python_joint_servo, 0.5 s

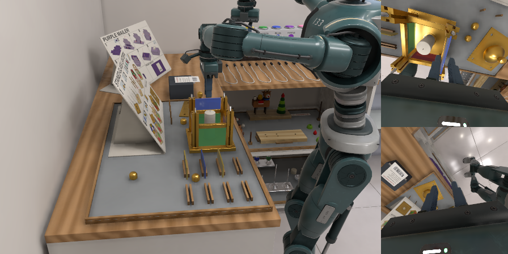R joints 122 71 -108 115 -75 97 -46, 382 -326 284, 0 0 -100, -100 1 0, 32. L joints 99 21 -102 95 -83 80 -87, 453 43 178, 1 -1 -100, 35 -94 1, 18. Torso joints 487. Base. Camera 206 1215 665, 23 -86 -46, -97 -25 -1
right.servo_j([2.131, 1.243, -1.881, 2.013, -1.316, 1.694, -0.807])
right.gripper.move(0.032)
left.servo_j([1.726, 0.363, -1.785, 1.655, -1.442, 1.394, -1.516])
left.gripper.move(0.018)
torso.move(0.487)
base.move(0.000, 0.000, 0.000)

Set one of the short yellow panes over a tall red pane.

right.servo_j([2.132, 1.244, -1.881, 2.014, -1.316, 1.695, -0.807])
left.servo_j([1.821, 0.608, -1.817, 1.761, -1.393, 1.432, -1.117])
